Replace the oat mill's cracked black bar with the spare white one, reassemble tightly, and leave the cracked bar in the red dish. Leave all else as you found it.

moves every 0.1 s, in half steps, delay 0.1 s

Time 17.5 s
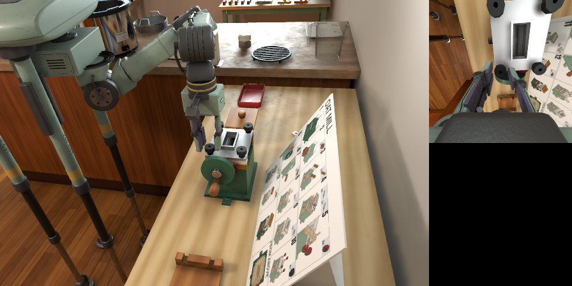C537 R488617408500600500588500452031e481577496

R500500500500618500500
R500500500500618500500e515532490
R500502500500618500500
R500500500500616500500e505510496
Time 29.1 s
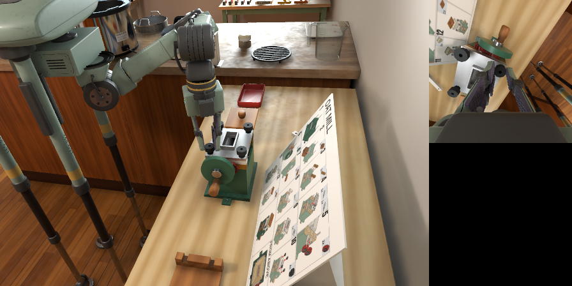C537 R488617408500600500408500462023e480576496

R502500501500382500500
R502500501500382500500e501502498
R500500500500384500500e503506499
R500500500500382500500e503506499
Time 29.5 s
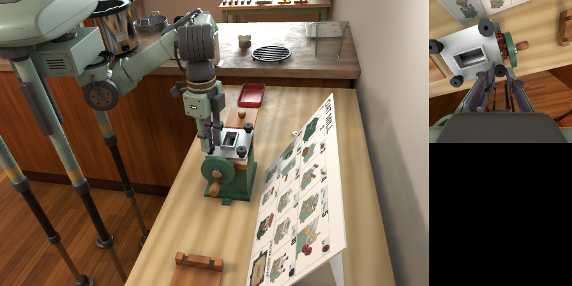C537 R488617408500600500460500408023e480576496

R499500502500384500500e500498500
R499500502500384500500e498498499
R499500502500384500500e498498499
R499500502500382500500e498498499
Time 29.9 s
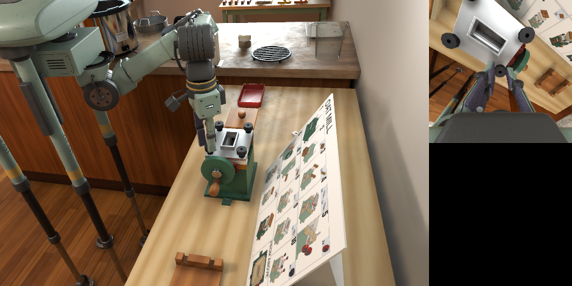C537 R488617408500600500553500415023e480576496

R500500500500382500500
R500500500500392500510
R500500500500430500508
hold
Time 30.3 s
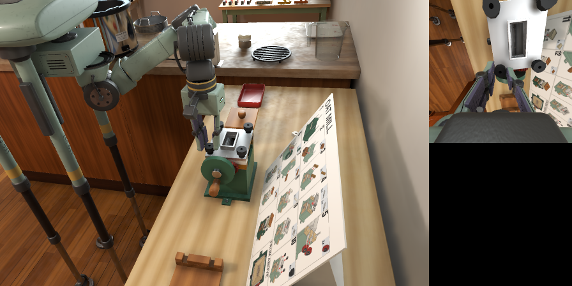C537 R488617408500600500596500472028e478573496

R500498500500496500500
hold
R500500500
hold
hold
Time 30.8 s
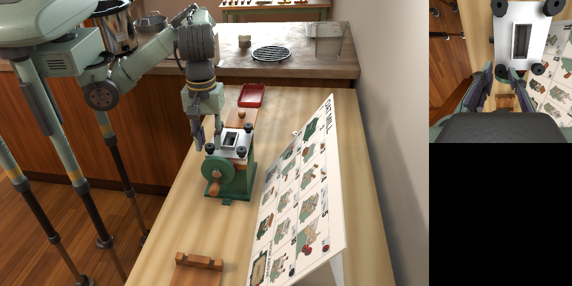C537 R488616408500600500597500474031e478572496

hold
R500500500500548500500e507510499
R500500500500596500500
R500500500500616500500
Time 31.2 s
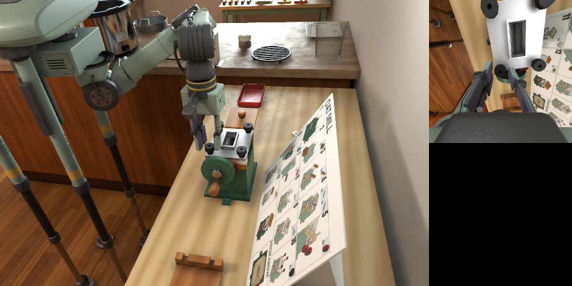C537 R488616408500600500582500443031e480575496

R500502500500618500500e518538492
R498500499500618500500
R498500499500616500500e513532489
R500502500500616500500e510526490
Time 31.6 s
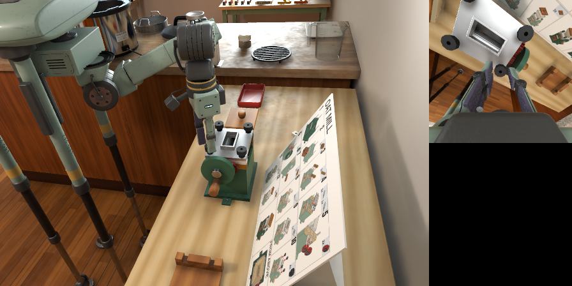C537 R488617408500600500509500400031e484583494

R502500501500616500500e502506496
R500500500500616500500e502504496
R500500500501618498500e498494499
R500500500500618500500e501500498
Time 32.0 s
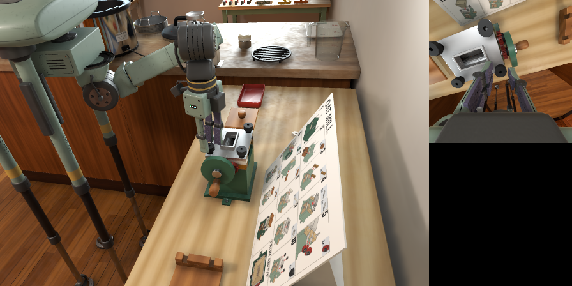C537 R488617408500600500438500422031e484585494

R500500500500616500500e500498500
R500500500500616500500e500500500
R500500500500616500500e501504498
R500500500500616500500e500500500
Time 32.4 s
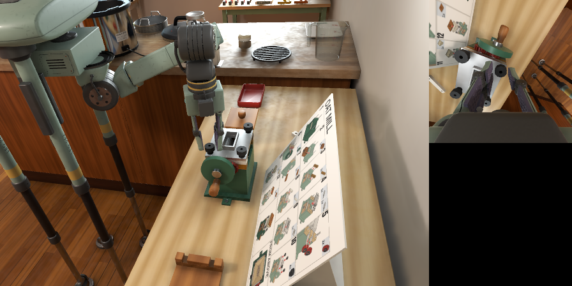C537 R488617408500600500400500497031e484585494

R500500500500616500500e501504498
R499500502500616500500e498496504
R500502500500618500500e500502500
R500500500500616500500e499498502
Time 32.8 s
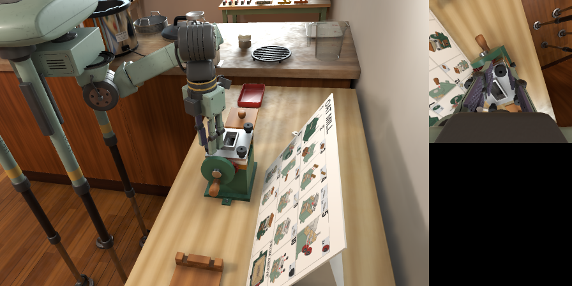C537 R488617408500600500434500575031e484585494

R498500499500614500500e500500500
R500500500498616499500e498494504
R500500500500616500500e499500502
R500500500500614500500e500500500
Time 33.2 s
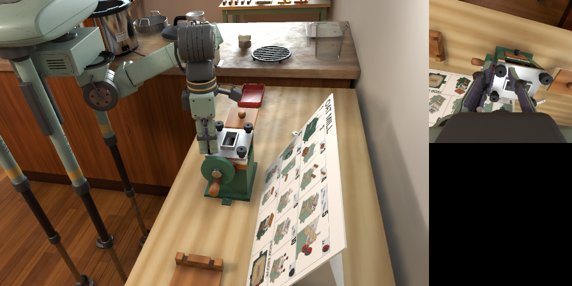C537 R488617408500600500514500599031e484585494

R500500500500616500500e500500500
R500500500500616500500e504510497
R500500500500610500483
R500502500500570500500
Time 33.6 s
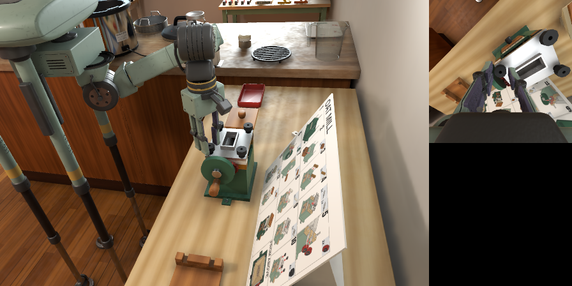C537 R488617408500600500589500545031e485587493

hold
hold
R498498499500500500500
hold
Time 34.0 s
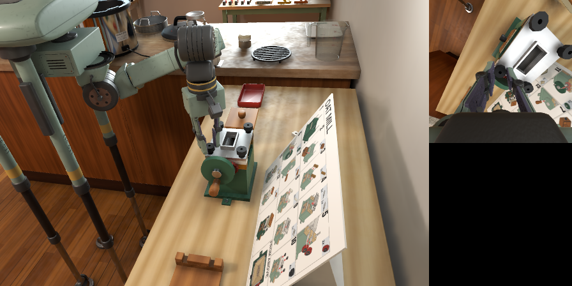C537 R488617408500600500593500536023e485589492

hold
hold
hold
hold
R500498500500452500500e493480508
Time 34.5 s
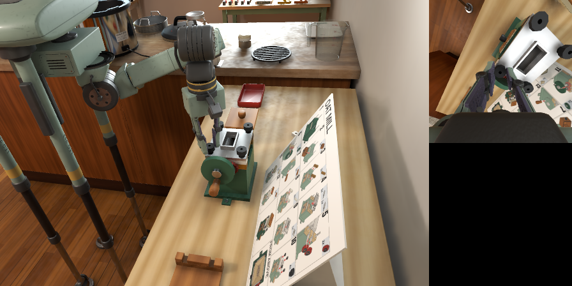C537 R488617408500600500593500536023e485589492

R498498499500404500500
R498498499500382500500e486464513
R500498500500384500500
R500498500500384500500e483462511
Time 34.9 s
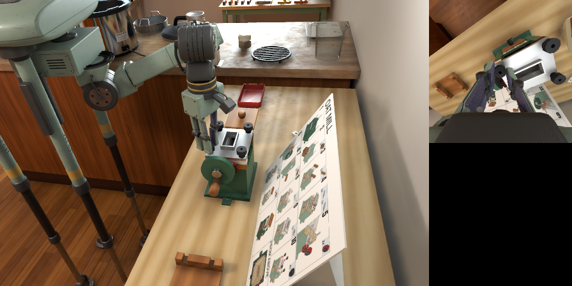C537 R488617408500600500560500580023e484584494

R501498498500384500500
R501498498500382500500
R501498498501382498500e494484503
R501498498501384498500e497494501
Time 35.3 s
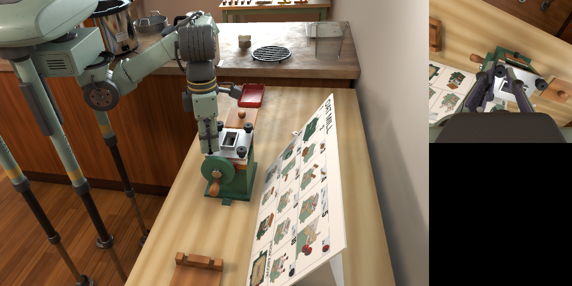C537 R488617408499600500467500595023e480576496

R501498498500382500500e498498499
R501498498500384500500e503506499
R501500498500384500500
R503500499500384500500e501502503
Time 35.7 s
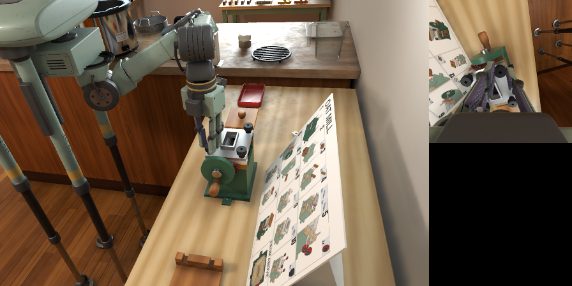C537 R488617408500600500407500536023e480576496

R502500501500382500500
R502500501500382500500e504508497
R502500501500384500500
R502500501500382500500e503504499
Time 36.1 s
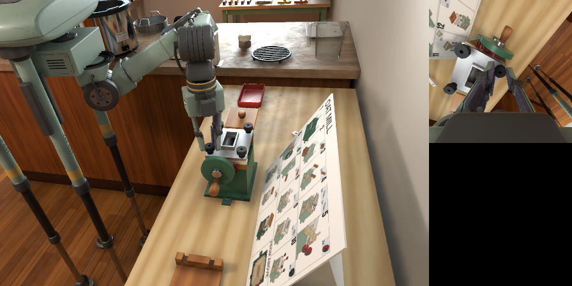C537 R488617408500600500407500462023e480576496

R500500500500384500500
R500500500500380500500e501502498
R500500500500384500500e501504498
R500500500500382500500e503506499
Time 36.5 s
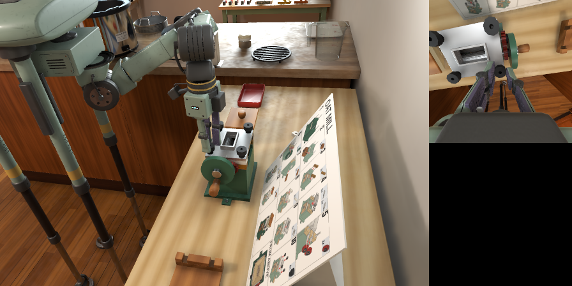C537 R488617408500600500470500405023e480576496

R499500502500382500500
R499500502500382500500e500500500
R499500502500384500500
R500500500499384502500e494486503
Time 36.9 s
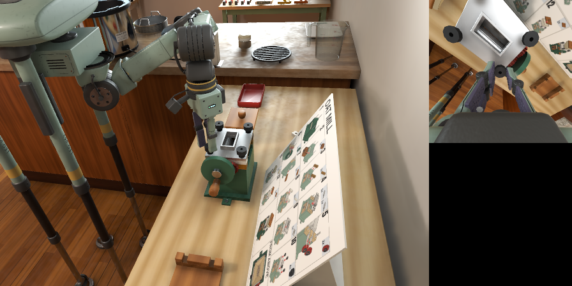C537 R488617408500600500554500416023e480576496

R500500500500390500510e496492503
R500500500500430500508
hold
hold
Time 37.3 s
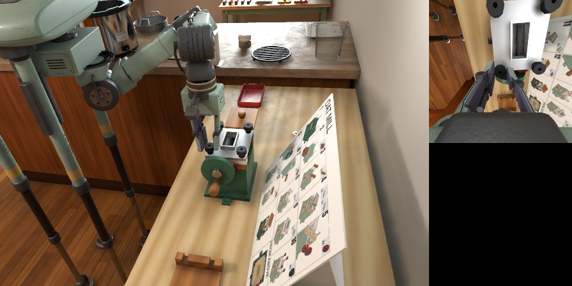C537 R488617408500600500596500472026e479574496

hold
R500500500500500500500
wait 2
R500500500500550500500
R500500500500600500500
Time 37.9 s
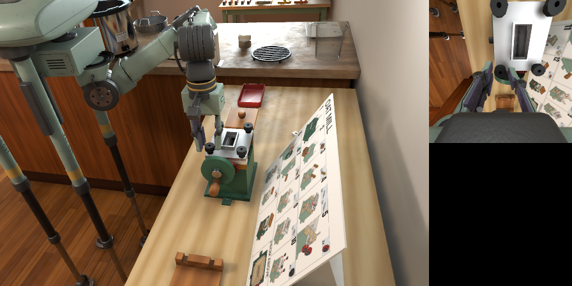C537 R488617408500600500595500469031e479574496

R500500500500616500500e518538492
R500500500500620500500
R498500499500620500500e513532489
R500502500500622500500e509522491
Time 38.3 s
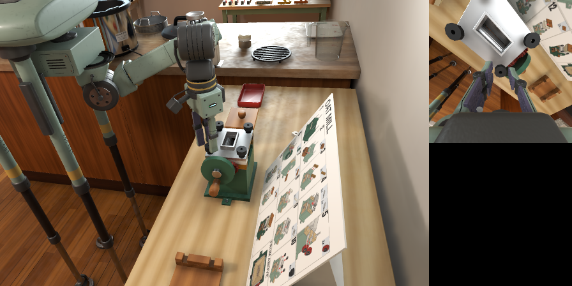C537 R488617408500600499527500404031e484584494

R500500500501620498500e502504496
R500500500501622498500e503506495
R500500500500620500500e498498499
R500500500500622500500e500500500
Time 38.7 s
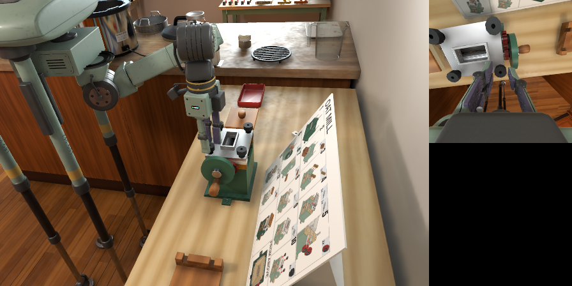C537 R488617408500600500451500413031e484585494

R500498500500620500500e497492501
R498500499500620500500e501502498
R500500500500620500500e499498502
R500500500500620500500e501500498
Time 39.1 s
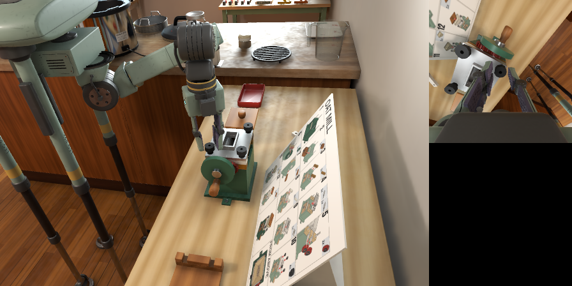C537 R488617408500600500400500494031e484585494

R500498500500622500500e497494501
R500500500500622500500e500500500
R502500501501620498500e500502500
R500500500500620500500e500500500
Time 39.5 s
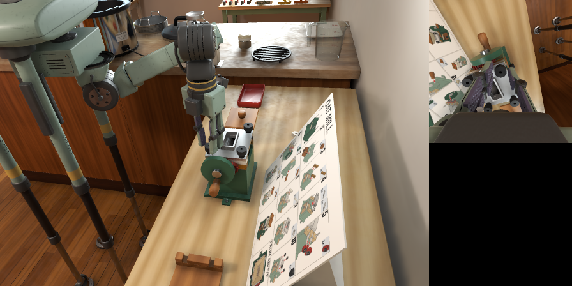C537 R488617408500600500434500575031e484585494

R498500499500622500500e502506501
R500500500500620500500e499498502
R500500500500620500500e500502500
R500500500500610500483e498494504
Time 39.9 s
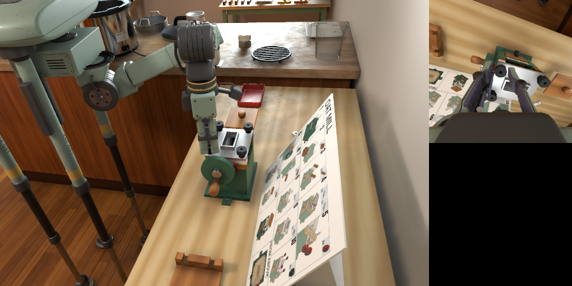C537 R488617408500600500507500600031e484585493

R500500500500570500500
R500500500500526500500
R500500500
hold
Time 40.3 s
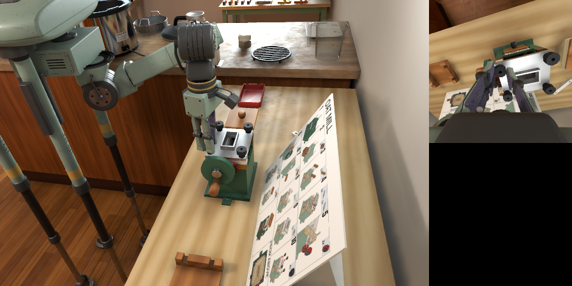C537 R488617408500600500548500588023e484585493

hold
hold
hold
hold
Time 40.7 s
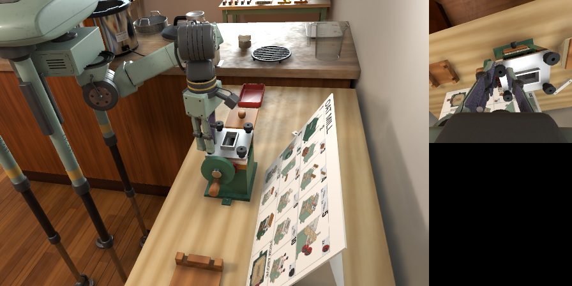C537 R488617408500600500548500588023e484585493

hold
R500500500500450500500e491478509
R500500500500400500500
R500500500500380500500e483460511
R500500500500380500500
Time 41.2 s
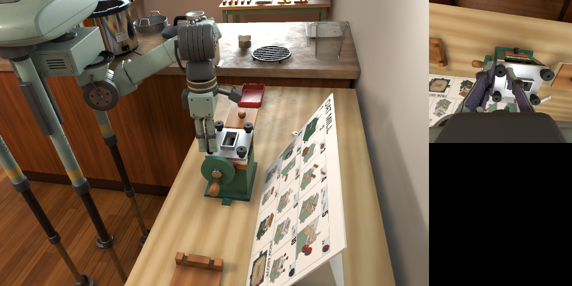C537 R488617408500600500503500600023e483581495

R500500500501378498500e491482504
R501500498501378498500
R501500498500378500500e498498499
R500500500500380500500e500502500
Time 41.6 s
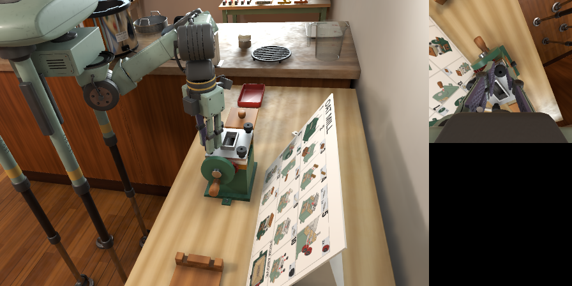C537 R488616408500600500423500564023e480576496

R500498500500380500500e503504499
R500498500500380500500
R500498500500382500500e498498499
R500498500500378500500e503506499
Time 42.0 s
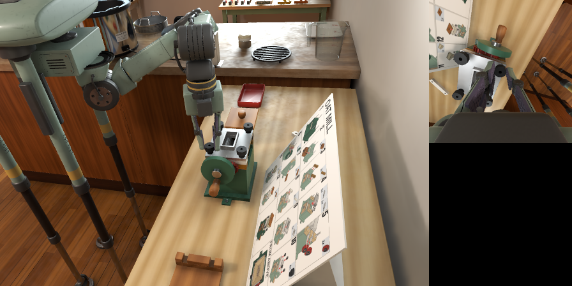C537 R488616408500600500405500469023e480576496

R500498500500380500500e501500498
R500498500500380500500e500498500
R500498500500378500500e497496501
R500496500500382500500e501502498
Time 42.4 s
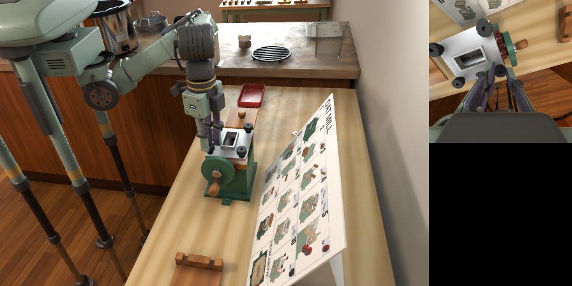C537 R488616408500600500454500411023e480576496

R500496500500378500500e498498499
R500498500500378500500e501502498
R500498500500380500500
R500498500500380500500e500498500
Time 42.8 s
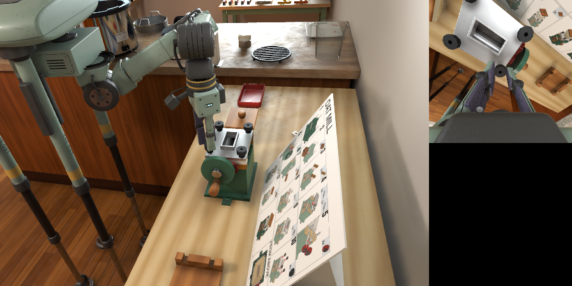C537 R488616408500600500541500409023e480576496

R500498500500378500500
R500498500500386500500
R500498500500430500500
R500498500500474500500
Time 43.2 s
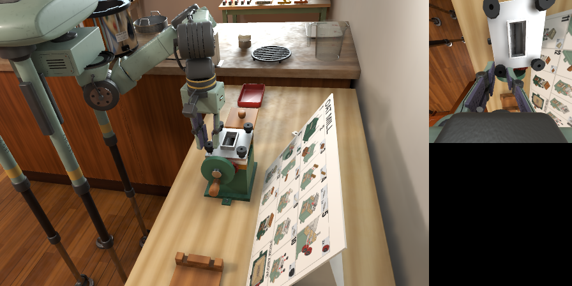C537 R488615408500600500596500472022e478572496

hold
hold
R500484500
R497468496500508500500
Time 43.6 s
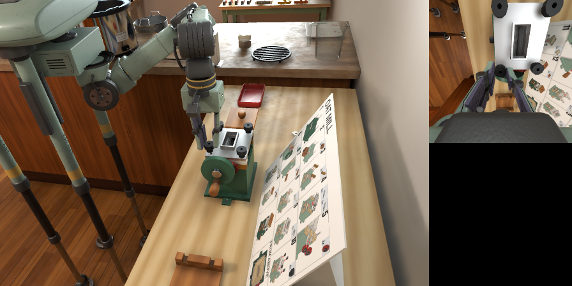C537 R488614408500600500597500474022e478571496

R481466476500542500500
R463476455500580500500e504508452
R454490443500600500500e508516440
R453500440500606500500e511524435
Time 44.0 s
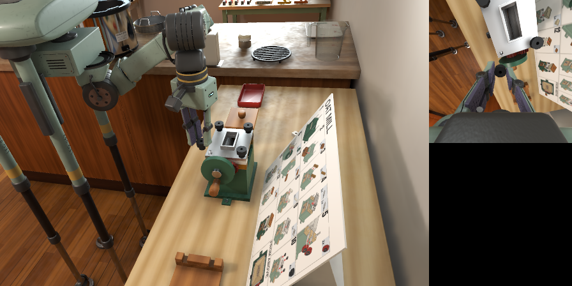C537 R481609400500600500572500430023e478573486

R456516444500608500500e511534438
R459530446500608500500e511540442
R461544451500610500500e512546449
R465554456497608501500e512550457
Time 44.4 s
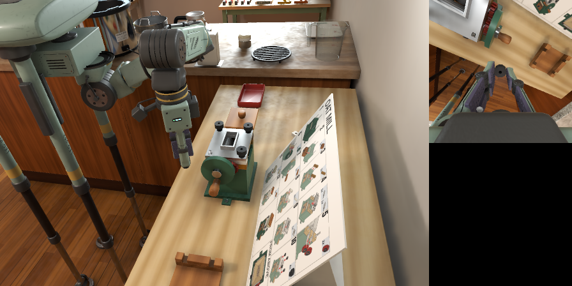C537 R473613389500600501510501400023e480578476

R468562459497610501500e512554458
R469562460500610500500e506544460
R467560461500610500500e498522467
R468560459500610500500e496522466
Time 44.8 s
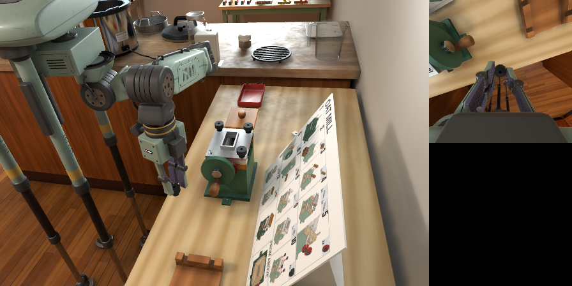C537 R465628379500600500427500432023e482590465

R469560460500610500500e498538462
R469560460499608502500e499546461
R469560460499610502500e496546461
R470558463498602499500e493540462
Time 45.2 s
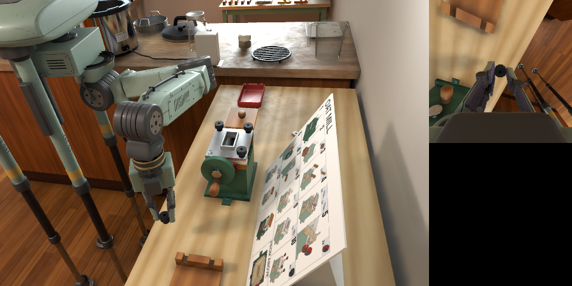C537 R459639372499600500400499497022e481596458

R481548476498562499500
R493536492498524499500
R500528500
R500522500
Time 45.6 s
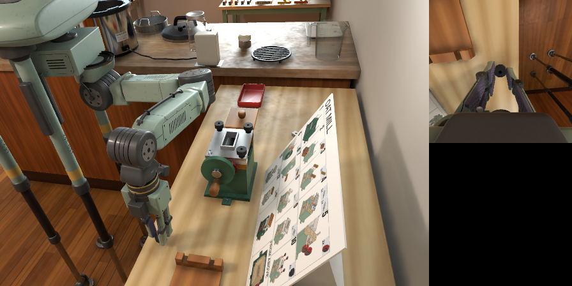C537 R456650368500600500407500536022e481604453

R500512500
R500504500500500500515
hold
hold
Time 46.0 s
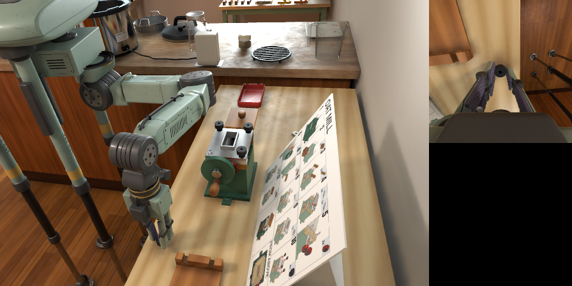C537 R456651368500600500407500536024e481605453

R500500500
hold
hold
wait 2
R499478502
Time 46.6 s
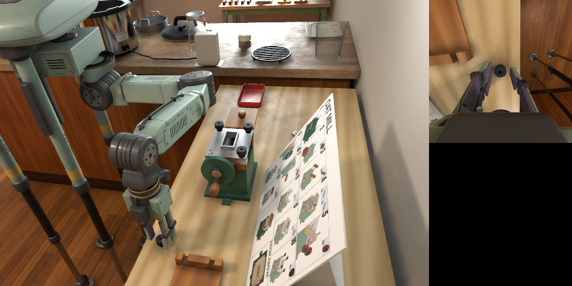C537 R456651368500600500407500536038e481605453

R502454505502506501500
R515428527500534500500e500442525
R529414550500564500500e506432551
R539404565500582500500e508440564
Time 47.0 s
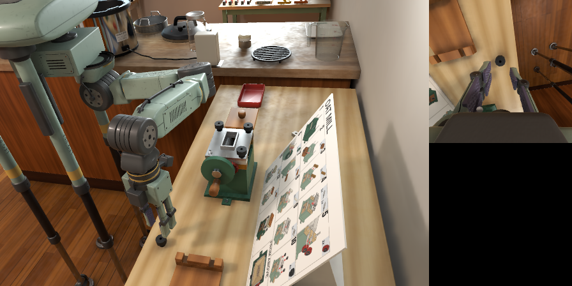C537 R458640371500600500414500551038e481599455

R542406569500590500500e506444567
R543408572502592501500e504456564
R544412574502592501500e501462564
R550436587500592500500e505474578
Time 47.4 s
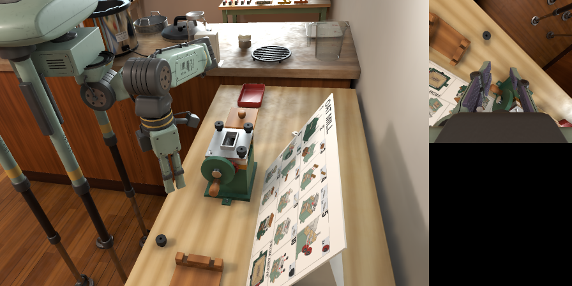C537 R468618389500600500472500596038e482585473

R558460598501594498500e506482597
R562482607503594499500e506496601
R562490607502592501500e499498605
R562496607502592501500e488490608
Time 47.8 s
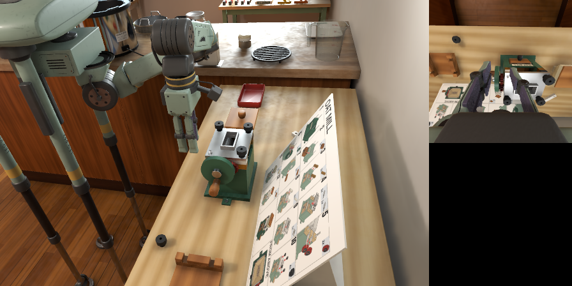C537 R481612411500600499539501592038e483583495

R562496607501590498500e485496601
R554498593500580500500e483500584
R545504575502568501500e488510564
R529516548503542499500e495518538
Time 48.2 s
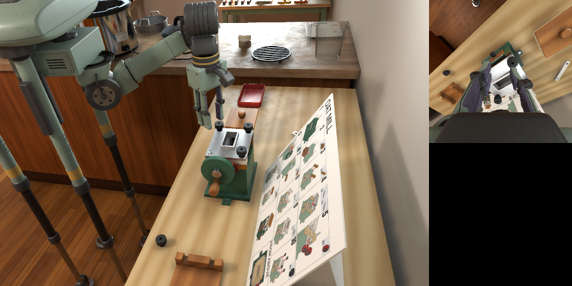C537 R493611431500600499584501554038e480584514

R511530517503516499500e502522517
R504534502e505520507
R500526500500500500476e503514506
R500514500
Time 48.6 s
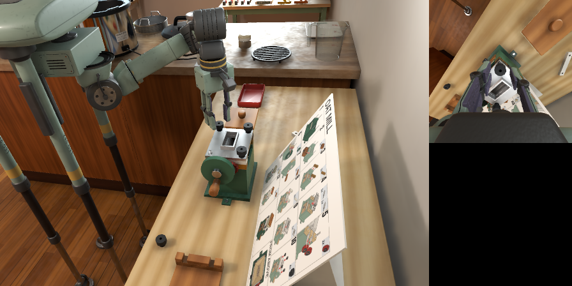C537 R494617433500600500588500548038e481587517

hold
hold
R498500499
hold
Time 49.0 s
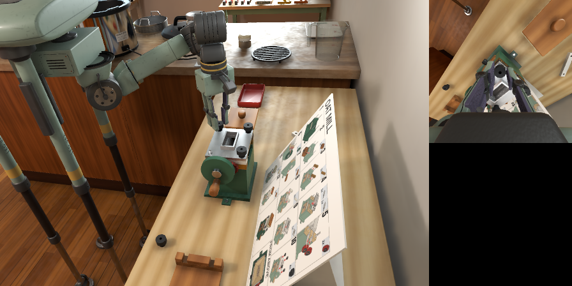C537 R494618433500600500588500548023e481588517

hold
hold
hold
hold
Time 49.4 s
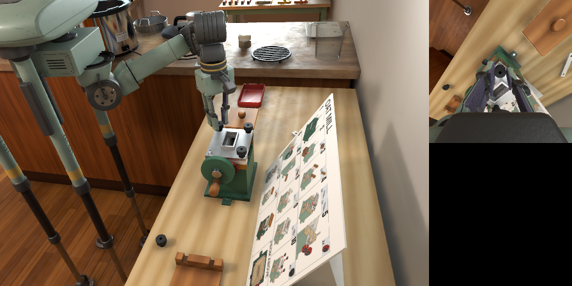C537 R494618433500600500588500548023e481588517

R498500499500452500500e493482505
R498500499500404500500
R498500499500384500500e479456509
R498500499500384500500
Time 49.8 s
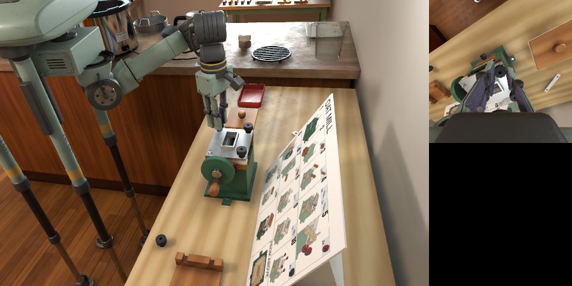C537 R494618434500600500549500587022e478582519

R500500500500384500500e474452506
R501500498500386500500e486476504
R501500498500382500500
R501500498500380500500e500498500
